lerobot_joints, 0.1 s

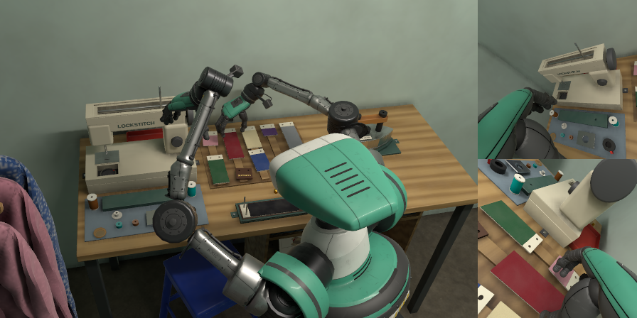R joints 117 48 -104 51 132 -68 -65, 688 -337 845, 3 0 -100, 51 86 2, 61, tips 15 8 125, 24 85 125, 7 85 125, -10 41 66, -21 39 59. L joints 128 15 -56 79 67 -115 54, 549 26 1156, 0 0 -100, -100 0 0, 96, tips 15 12 123, 21 -106 124, 4 -106 125, -13 -107 122, -28 -104 102. Torso joints 115. Base. Camera -183 771 1986, 45 -59 -67, -78 -63 4
{"right_j1.pos": 117.3, "right_j2.pos": 47.8, "right_j3.pos": -104.1, "right_j4.pos": 50.9, "right_j5.pos": 132.3, "right_j6.pos": -68.2, "right_j7.pos": -64.6, "right_grip.pos": 64, "right_thumb_x.pos": 14.9, "right_thumb_y.pos": 8.5, "right_thumb_z.pos": 124.5, "right_index_x.pos": 23.7, "right_index_y.pos": 84.6, "right_index_z.pos": 125.4, "right_middle_x.pos": 6.5, "right_middle_y.pos": 84.6, "right_middle_z.pos": 125.2, "right_ring_x.pos": -10.1, "right_ring_y.pos": 40.6, "right_ring_z.pos": 66.0, "right_little_x.pos": -21.0, "right_little_y.pos": 39.0, "right_little_z.pos": 59.3, "left_j1.pos": 128.4, "left_j2.pos": 14.7, "left_j3.pos": -55.8, "left_j4.pos": 79.1, "left_j5.pos": 66.6, "left_j6.pos": -114.7, "left_j7.pos": 54.4, "left_grip.pos": 100, "left_thumb_x.pos": 15.1, "left_thumb_y.pos": 12.0, "left_thumb_z.pos": 123.1, "left_index_x.pos": 21.1, "left_index_y.pos": -105.7, "left_index_z.pos": 124.2, "left_middle_x.pos": 4.0, "left_middle_y.pos": -106.2, "left_middle_z.pos": 125.3, "left_ring_x.pos": -12.5, "left_ring_y.pos": -106.9, "left_ring_z.pos": 121.5, "left_little_x.pos": -28.1, "left_little_y.pos": -104.4, "left_little_z.pos": 102.2, "t1.pos": 114.9, "forward.pos": 0.0, "left.pos": 0.0, "turn_left.pos": 0.0}

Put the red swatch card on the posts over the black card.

{"right_j1.pos": 115.9, "right_j2.pos": 44.8, "right_j3.pos": -103.6, "right_j4.pos": 43.9, "right_j5.pos": 131.6, "right_j6.pos": -66.1, "right_j7.pos": -62.1, "right_grip.pos": 64, "right_thumb_x.pos": 14.6, "right_thumb_y.pos": 8.6, "right_thumb_z.pos": 124.5, "right_index_x.pos": 23.7, "right_index_y.pos": 84.2, "right_index_z.pos": 125.4, "right_middle_x.pos": 6.6, "right_middle_y.pos": 84.3, "right_middle_z.pos": 125.2, "right_ring_x.pos": -10.2, "right_ring_y.pos": 40.7, "right_ring_z.pos": 66.1, "right_little_x.pos": -21.4, "right_little_y.pos": 39.0, "right_little_z.pos": 58.7, "left_j1.pos": 128.4, "left_j2.pos": 14.7, "left_j3.pos": -55.8, "left_j4.pos": 79.2, "left_j5.pos": 66.6, "left_j6.pos": -114.7, "left_j7.pos": 54.4, "left_grip.pos": 100, "left_thumb_x.pos": 15.1, "left_thumb_y.pos": 12.0, "left_thumb_z.pos": 123.1, "left_index_x.pos": 21.1, "left_index_y.pos": -105.7, "left_index_z.pos": 124.2, "left_middle_x.pos": 4.0, "left_middle_y.pos": -106.2, "left_middle_z.pos": 125.3, "left_ring_x.pos": -12.5, "left_ring_y.pos": -106.9, "left_ring_z.pos": 121.5, "left_little_x.pos": -28.1, "left_little_y.pos": -104.4, "left_little_z.pos": 102.2, "t1.pos": 114.8, "forward.pos": 0.0, "left.pos": 0.0, "turn_left.pos": 0.0}
